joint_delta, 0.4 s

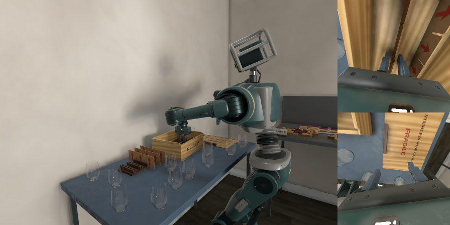R joints 122 61 -122 131 -81 77 45, 339 -235 979, 1 1 -100, 34 -94 0, 76. L joints 78 17 -91 83 79 -84 -19, 480 34 861, 0 0 -100, 100 7 0, 22. Torso joints 394. Base. Camera -281 1076 1281, 64 -75 -15, -77 -64 -4

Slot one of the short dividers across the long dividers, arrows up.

L511503509508509486502500 B500500500
